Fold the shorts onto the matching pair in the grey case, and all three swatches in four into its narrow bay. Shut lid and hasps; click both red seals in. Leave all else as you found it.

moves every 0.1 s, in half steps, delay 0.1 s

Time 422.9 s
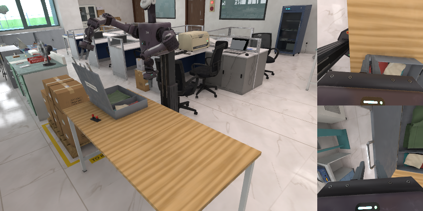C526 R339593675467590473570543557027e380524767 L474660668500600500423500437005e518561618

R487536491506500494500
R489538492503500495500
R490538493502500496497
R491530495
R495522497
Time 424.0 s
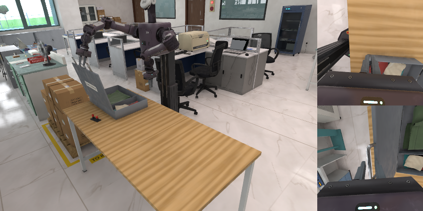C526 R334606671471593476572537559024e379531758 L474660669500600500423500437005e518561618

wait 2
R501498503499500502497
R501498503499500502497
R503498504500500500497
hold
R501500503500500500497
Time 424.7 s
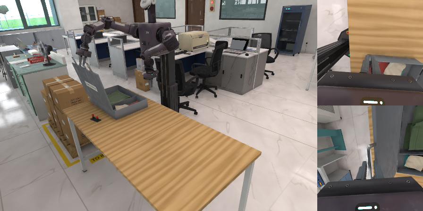C526 R334606672471593476572538559018e379531758 L474660669500600500423500437005e518561618

R501500503
R503498504500500500497
R503498504
R503498504500500500497
hold
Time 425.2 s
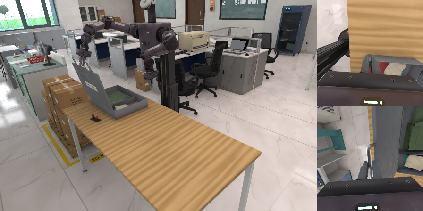C526 R334606671471593476572538559012e379531758 L474660669500600500423500437005e518561618

R503500504500500500497
hold
hold
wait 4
R510498510
R520496517501500498500e501492507
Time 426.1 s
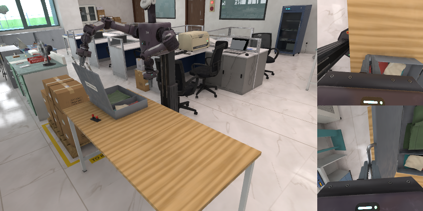C526 R334605672470593476572538558009e379531758 L474660669500600500423500437005e518561618

R531494528
R537494533502498496500
R539494534
R539496534504498497500
R537498533504498497500
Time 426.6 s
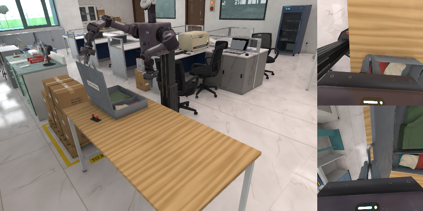C526 R342604678472593477572536559009e378528766 L474660669500600500423500437005e518561618

R537500533505500496500
R537500533
R539502534504498497500e501492519
R537502533504498497500
R537504533
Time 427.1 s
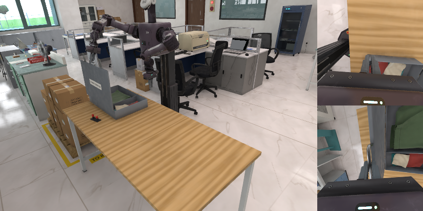C526 R352603686475594479573533560009e378527774 L474660669500600500423500437005e518561618

R537504533504500497500
R537506533
R535506532504498497500
R535508532e503492515
R537508533502500496500e509482514
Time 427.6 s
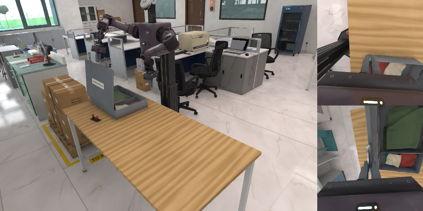C526 R362605694477595481574530560009e377527780 L474660669500600500423500437005e518561618

R537510533505500496500e507486513
R535510532
R533510531
R527510526502500496500
R521508520
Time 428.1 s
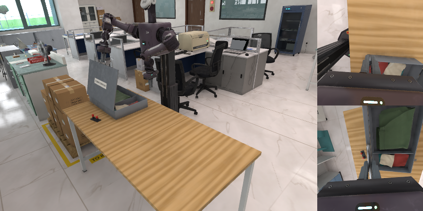C526 R372608702479596483574528561009e379525786 L474660669500600500423500437005e518561618

R511504513
hold
hold
R510504512503500499500
R521508520
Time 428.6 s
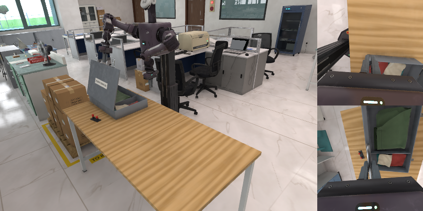C526 R374609704480596483575526561009e378526787 L474660668500600500423500437005e518561618

R531514528503498499500
R539518534502498496500
R541522538503500495500e501504512
R541524538504500497500
R539526537504500497500
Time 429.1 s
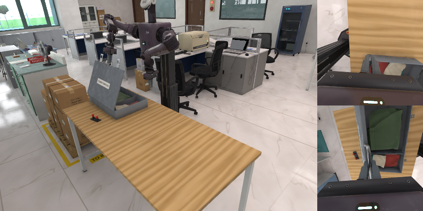C526 R384614712482597485575523562009e378527791 L474660669500600500423500437005e518561618

R538526536504500497500
R538528536504500497500
R536530535505500496500
R536532535
R536534535502500496500
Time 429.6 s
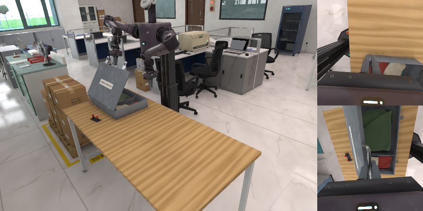C526 R394622721485598488576519562009e377530793 L474660668500600500423500437005e518561618

R533534531502500496500
R533534531504500497500e494508490
R531536530504500497500e495508488
R530538529504500497500e492514489
R525532525502500496500e493520492
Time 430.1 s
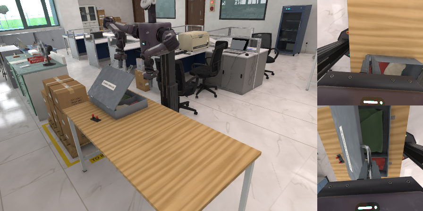C526 R404632728487599490576516563009e376534792 L474660669500600500423500437005e518561618

R519526519502500496500e486554501
R517524518e482598513
R517526518e487618516
R518530521501500498500e494602515 Le500500500
R518534521503502499500e500572509
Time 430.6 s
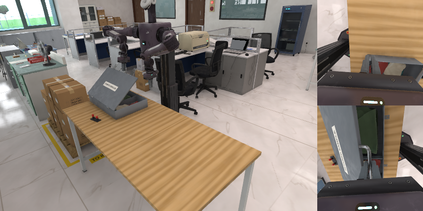C526 R409640733489599491576514563009e372553793 L474660669500600500423500437005e518561618

R520538522e502552505
R524542524501500498500e503538506
R524546524e502522501
R522546523e500516500
R520546522e503518499
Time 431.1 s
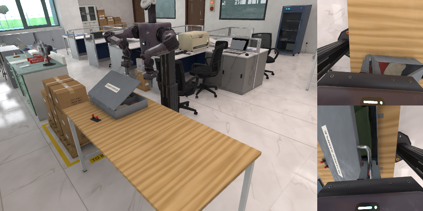C526 R416652738490599492576513563009e373567795 L474660668500600500423500437005e518561618

R520548522
R518548521501502498500
R517550520504502497500
R517550520
R515552519
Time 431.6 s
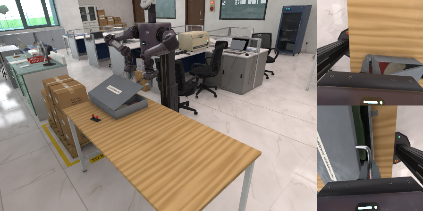C526 R421666743491599493576511564009e374575795 L474660668500600500423500437005e518561618

R514552516501500498500
R512550516
R509542514501502498500
R507532513e502504501
R504516509
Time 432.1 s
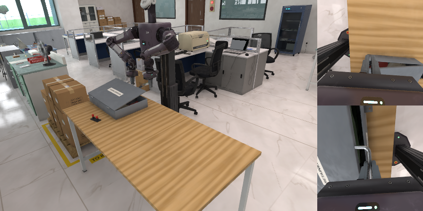C526 R424679745491599493576511564009e377582797 L474660669500600500423500437005e518561618

hold
R501498507
hold
R501500507
R502512508501502498500
R507524508
R507528508501502498500 L501498503
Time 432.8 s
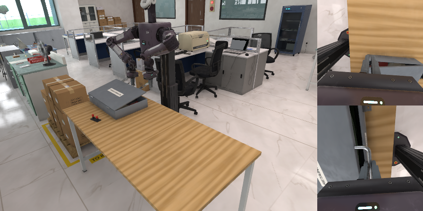C526 R424682746492599494577510563009e377582797 L474660668500600500423500437005e518560618

R507528508
R508528506
R508528506499502497500
R506528506
R506526506501502498500
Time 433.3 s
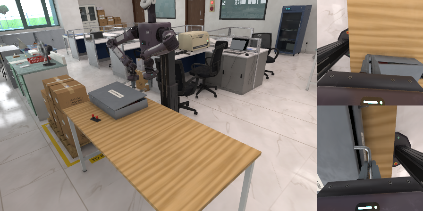C526 R425690746492600494577510563009e378586797 L474660669500600500423500437005e518560618

R506516506
hold
hold
hold
R504500505
R506504506
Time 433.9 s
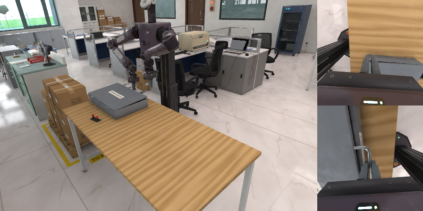C526 R426694747492600494577510563009e379587796 L474660669500600500423500437005e518560618

R507506504
R507508504500502496500
R507508504
R509508505
R510508503
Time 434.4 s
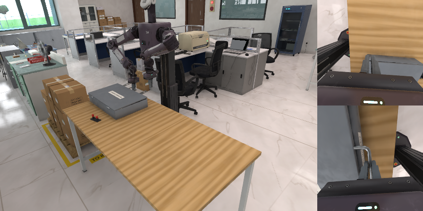C526 R426696747493600494577509563009e379588796 L474660669500600500423500437005e518560618

R510508503
R510508503
R510508503
R510508503
R510508503
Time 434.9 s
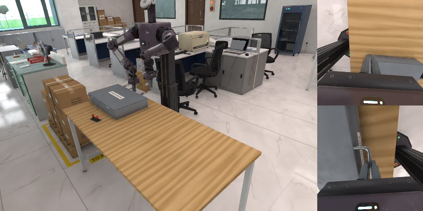C526 R426698747493600494577509563009e379589795 L474660669500600500423500437005e518560618

R502498501500500500500
hold
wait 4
R502498501500502500510
hold
hold
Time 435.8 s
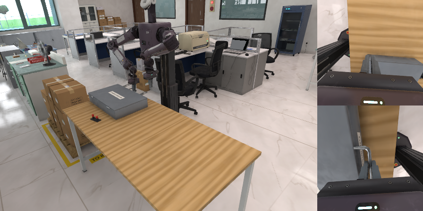C526 R426698747493600494577509564009e379589795 L474660669500600500423500437005e518560618

R502500501
hold
hold
hold
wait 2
R504484502 L496504516499500502500
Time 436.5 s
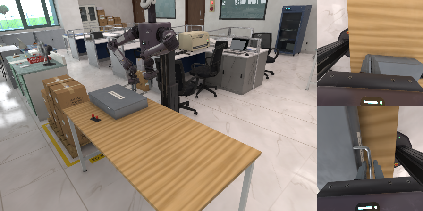C526 R426698747493600495577509563019e379589795 L474660669500600500423500437005e518560618

R503468504 L490510531
R503458504 L486514544496500503500
R502454505498500499497 L482518556495500504500
R499456511 L480522559497500505500
R493464517500500500495 L480524559498500504500
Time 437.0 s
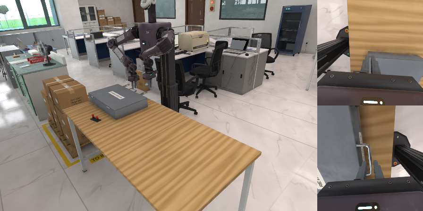C526 R426690747493600494577509563019e379586798 L471663677498600498422497437005e504565619

R486470527 L481524558498500504500
R480472537499500502500 L481526558497500505505e420534539
R477478544499500502497 L482526556495500504505
R475486548499500502495 L482524556496500503504
R473492547 L480522555498500504500
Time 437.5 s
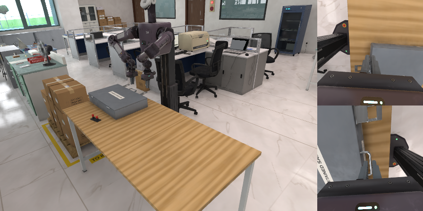C526 R422681755493600494577510563011e380577812 L465671693494600495423493437008e482575629

R473496547497500501500 L481522553498500504490
R469498549498500504500 L481522553498500504500e443522556
R467500550498500504493 L481520553497500505500e436504561
R463500553 L482518551e447506562
R462500555499500502500 L481516549498500504500
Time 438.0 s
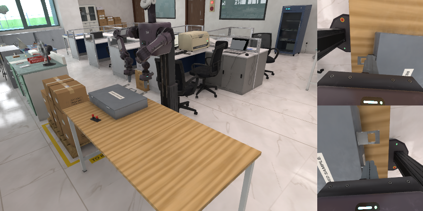C526 R413680768491599492577512563000e392565832 L459677709491599493423489437000e465582644

R467498546498500504500 L486514540498500504500
R476498533 L491508529e475502539
R489498517 L499504515e481490524
Le493494510
L501500498
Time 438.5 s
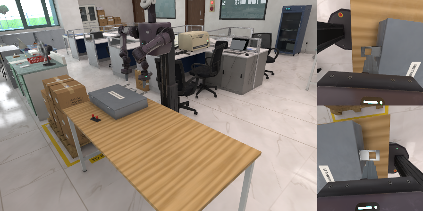C526 R405680780489599491577514563000e403558842 L455680718489599491423486437000e457584656

hold
hold
hold
L504500500
R503500499
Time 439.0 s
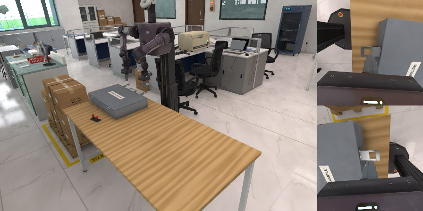C526 R405680779489599491577514563000e403558842 L455681718489599492423486437000e457584656

R504500497 L505498498
hold
hold
hold
R502500501 L500502500
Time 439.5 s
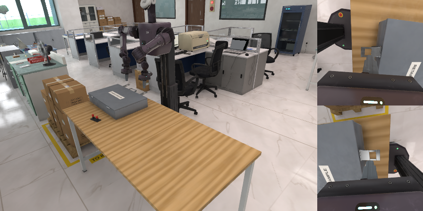C526 R405681779489599491577514563000e402559841 L455680718489599492423486437000e457584656

R500504500 L498506499
R497508496 L496508498
R497508496 L497508496
R497506496 L497508496
R499506497 L496508498
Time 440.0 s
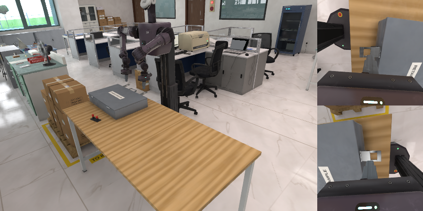C526 R404682779489599491577514563000e401560840 L454682718489599491423486437000e458585655

R498508499 L496508498
R498510499 L498510499
R499508497 L499510497
R501508498 L499508497
R500508500 L499508497
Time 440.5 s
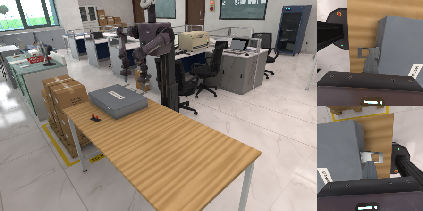C526 R402685778489599491577514563000e399561838 L452685717489599491423486437000e458586655

R500508500 L498510499
R501510498 L498510499
R501510498 L501510498
R500510500 L501510498
R501508498 L501510498499500502500
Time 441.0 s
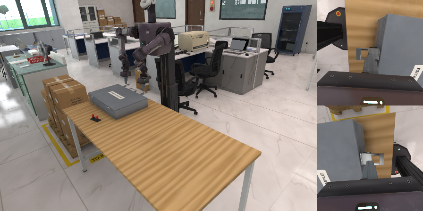C526 R402688778489599491577514563000e396563836 L451688717489599491423486437000e459587655

R501508498 L500510500
R502510501 L502510501
R502510501 L503510499
R503510499 L503510499
R503510499 L503510499
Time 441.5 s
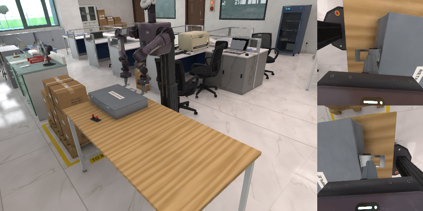C526 R401691778489599491577514563000e395564835 L451691717489599491423486437000e459588656

R504510500 L504510500
R504508500 L504510502
R504508500 L504510502
R504510502499500502500 L504510502499500502500
R504510502498500504500 L504510500
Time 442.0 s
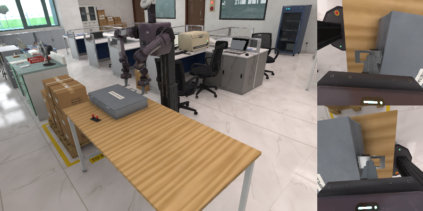C526 R402694778489599491577514563000e393566833 L451694717489599491423485437000e460590657

R504510502498500504500 L503510499496500503500
R503510499496500503500 L503510499496500503500
R503510499496500503500 L503510499498500504500
R501510498497500505500e504510502 L503510499497500505500
R501510498497498505500e503512499 L501510498495500504500
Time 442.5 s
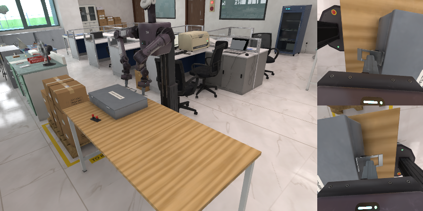C526 R402697778486598488576518562000e392568832 L451697717486598488424482438000e460592658

R501510498496500503500e499508497 L499510497495500504500
R497508496495500504500 L499510497e505512503
R497508496497500505500 L497510496498500504500e509516500
R496508495497500505500 L496510495497500505500e508514502
R497508494495500504500 L497508494497500505500e507512504
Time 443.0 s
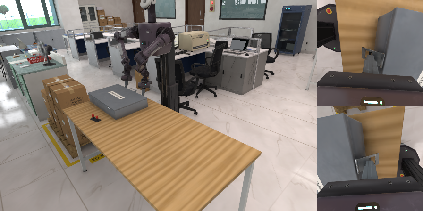C526 R401700777482597485575523562000e392571831 L450700716482597485425477439000e460595660

R497508494495500504500 L497508494495500504500e508512502
R497506494497500505500 L497508494495500504500e511514501
R497504496498500504500 L498506495e507510499
L501502498499500502500
hold
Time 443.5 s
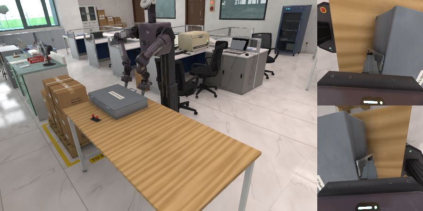C526 R399702776479596482574528561000e392573830 L449702715479596482426472439000e463598660

hold
L503500499
hold
hold
R502498496
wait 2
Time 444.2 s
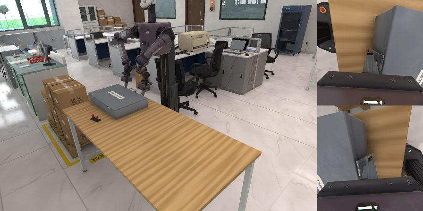C526 R399702776479596482574527561000e392573830 L449702715479596482426472439000e463598660

hold
R501498498 L501500498
R499500497499500502500
R497500496 L499500497499500502500
R499500497499500502500 L497502496
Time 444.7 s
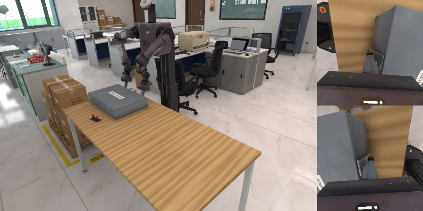C526 R399702775478596482574528561000e391573830 L449702715479596482426472439000e463598660

R499502497
R499502497499500502500 L499502497499500502500
L499502497
R498500499 L499502497
R498500499 L499500497
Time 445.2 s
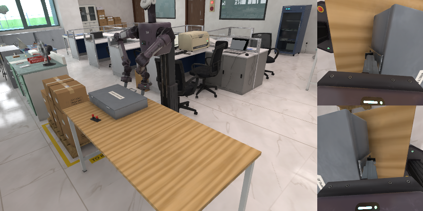C526 R398703775478596481574529561000e391574829 L448703714477596481426471440000e463598660

R497500496 L498500495
R497500496 L498500495
L500500496
R497500496 L499500497
R496500495 L497500496
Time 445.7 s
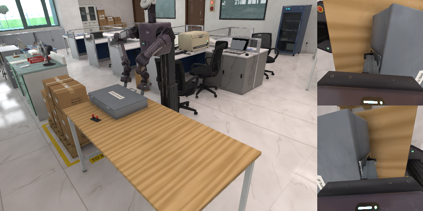C526 R397703774478596482574529561000e391574829 L447703713477596482426471440000e463598660

R503500499 L503500499
hold
hold
hold
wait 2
R505492503 L507490504
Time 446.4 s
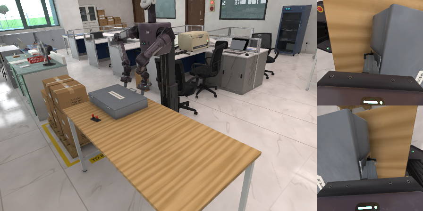C526 R398703774478596482574529561000e391574829 L447703713477596481426471440000e463598660

R508484506499502502500 L510482507
R512474511 L513472509
R515464510 L515464510
R513460509 L513460509
R511460506 L511460506
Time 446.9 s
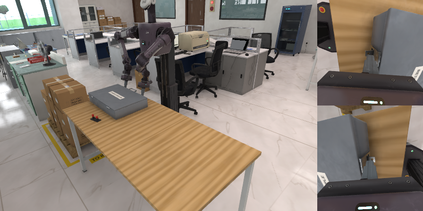C526 R399698776477595481574530560000e393570832 L449697715477596482426471440000e463598659

R507464504 L508466502
R504470500 L504474500
R503484499 L503484499
hold
hold
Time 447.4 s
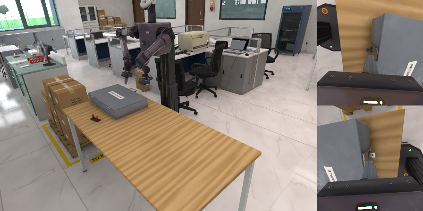C526 R401689777477595481574530560000e397563837 L450689716477596482426471440000e463597659

hold
hold
R504498500
R497492494498502499510 L497494494502496501510
R485480481496510498506 L485482481503490504506e493474483
R475466466495518497509 L474468464503482506509e484450475
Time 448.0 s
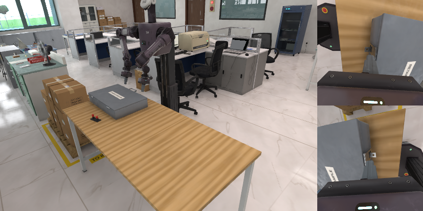C526 R399688776477595481575530558000e397563837 L449688715477596482427471438000e463597658

R466458453494524494500 L464460452505476507500e484434467
R459460449494528494503 L459462449505472507511e499448459
R461470450493528496500 L460472452506470506500e514468460
R465480454493530496503 L464482456508470506500e520478463
R471488457492530494500 L469488461507470508500e521488468
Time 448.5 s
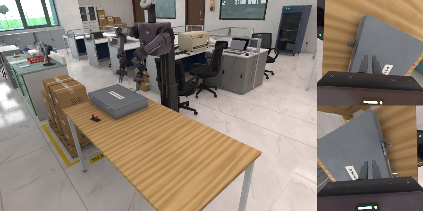C526 R389679763476595480588530536014e397562837 L439680702476595481447471420011e462584649

R473492461492530494500 L471492464507470508505e521492473
R475494462491530495500 L471494464507470508500
R475494462491530495505 L472494467507472508500
R477494463492530494500 L474494468506472506500
R476494465492530494503 L474494468508470506505
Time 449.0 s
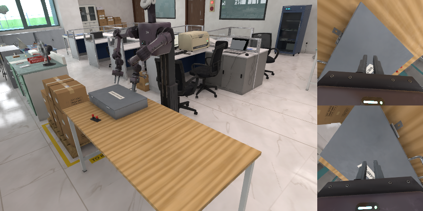C526 R381677753476595480596526507019e391566830 L430678693475595481473474407016e468581641

R476494465491530495500 L472496467507470508500
R477496463493528496500 L472498467507470508503
R478498461494528494500 L471498469508472506500
R476498460492530494504 L469498468508472506500e506494492
R472498458491530495500 L467498464505470507500
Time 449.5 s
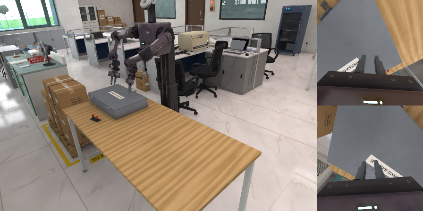C526 R373677742475595480596520478025e385570823 L421677684475595480502480402024e472582637

R471498457491530495500e479512459 L463498462507470508503
R472498455492530494500 L462498464508472506500
R471498453491528495503 L461500463507472508500
R473500452491528495500 L459500462507470508500
R472500451492530494500 L457500461507470508503
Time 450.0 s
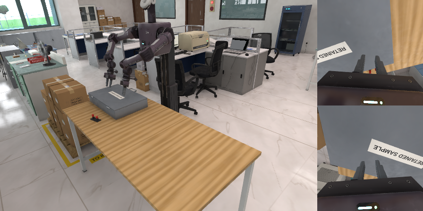C526 R364677730475594479586512451029e380574813 L410677673474594479531488406027e474582636

R470500450492530494500 L454500462507472508500
R469500447491528495503 L453500461507472508500e489500508
R469500447491528495500 L452502459508470506500
R472500454493526496500e490512451 L454502462508474506500
R479500462493522496500e491506457 L466502471505480507500
